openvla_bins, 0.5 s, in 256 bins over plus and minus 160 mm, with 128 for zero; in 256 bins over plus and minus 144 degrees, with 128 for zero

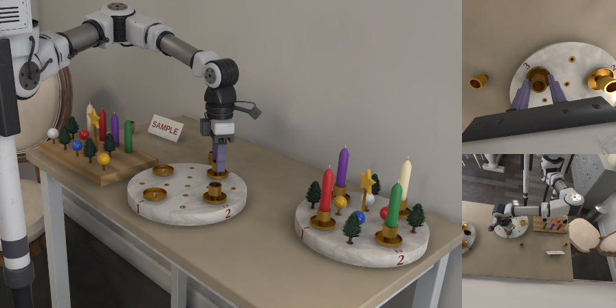R -31 23 1321, -3 93 36, 22 36 -91, 36. Base. Camera 575, 5 -93 -37

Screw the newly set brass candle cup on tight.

128 128 128 130 91 113 83 128 128 128
